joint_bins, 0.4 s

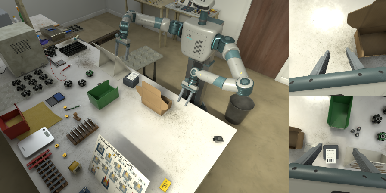R joints 106 75 -93 115 -91 87 -139, 556 -456 1109, 27 0 -96, -2 -100 -1, 110. L joints 82 45 -102 138 43 -85 97, 525 180 935, 49 -1 -87, -2 -100 0, 58. Torso joints 750. Base. Camera 1480 620 2015, -53 -47 -71, -65 76 -1

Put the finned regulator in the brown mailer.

127 128 128 128 128 127 128 220 137 179 128 127 131 152 94 165 129 128 128 128
